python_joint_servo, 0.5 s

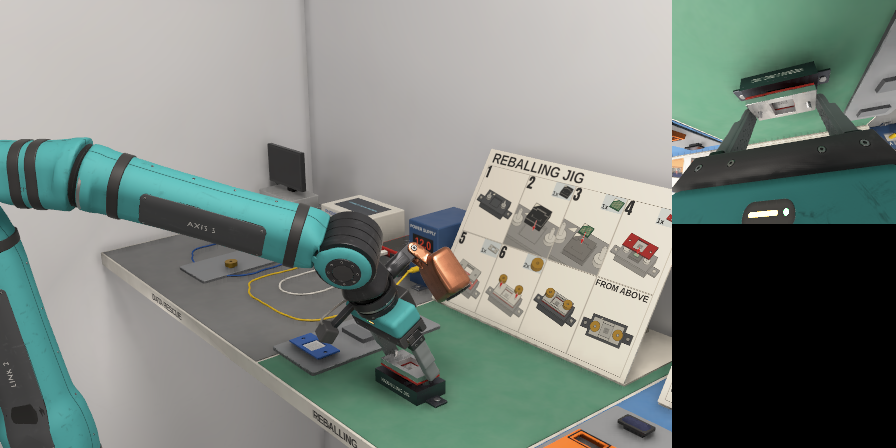R joints 65 -16 123 22 53 -52, 333 -417 47, 43 -19 -88, 40 92 -1, 83. Camera -670 -911 632, 81 50 -31, 51 -86 -4
arm.servo_j([1.129, -0.288, 2.153, 0.390, 0.933, -0.901])
arm.gripper.move(0.083)

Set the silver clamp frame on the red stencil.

arm.servo_j([1.129, -0.289, 2.149, 0.387, 0.938, -0.897])
arm.gripper.move(0.098)
